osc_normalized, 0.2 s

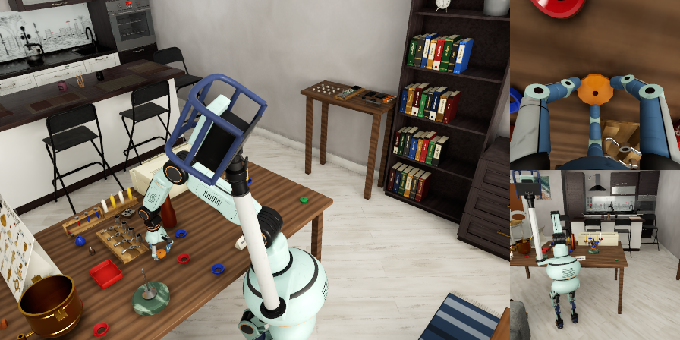R 503 -108 15, 1 -1 -100, 77 64 0, 50, tips 0 -33 146, 29 17 146, -28 16 146. Base. Camera -315 1020 1230, 24 -82 -52, -97 -25 -6

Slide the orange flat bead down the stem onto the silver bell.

[-0.006, 0.022, 0.131, 0.000, 0.000, 0.000, 0.50, 0.000, 0.000, 0.000, 0.000, 0.000, 0.000, 0.000, 0.000, 0.000, 0.000, 0.000, 0.000]
